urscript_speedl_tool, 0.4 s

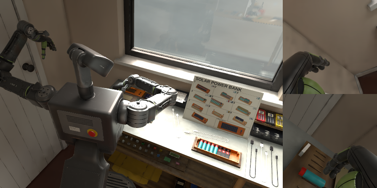R -152 945 1168, -13 99 6, -89 -14 44, 23, tips 15 28 124, 24 65 126, 7 66 125, -10 40 66, -21 39 60. L -561 612 1175, 0 100 0, -24 0 -97, 96, tips 15 12 123, 21 -106 124, 4 -106 125, -13 -107 122, -28 -104 102. Base. Camera 1006, 2 62 79, 100 -3 0

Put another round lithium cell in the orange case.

speedl(in_tool([0.038, 0.019, 0.043, 0.00, 0.01, -0.02]), a=5) # right
rq_move(195) # right
set_thumb([0.000, 0.000, 0.000]) # right
set_index([0.000, 0.000, 0.000]) # right
set_middle([0.000, 0.000, 0.000]) # right
set_ring([0.000, 0.000, 0.000]) # right
set_little([0.000, 0.000, 0.000]) # right
speedl(in_tool([0.000, 0.000, 0.000, 0.00, 0.00, 0.00]), a=5) # left
rq_move(0) # left
set_thumb([0.000, 0.000, 0.000]) # left
set_index([0.000, 0.000, 0.000]) # left
set_middle([0.000, 0.000, 0.000]) # left
set_ring([0.000, 0.000, 0.000]) # left
set_little([0.000, 0.000, 0.000]) # left
set_base([0.000, 0.000, 0.000])
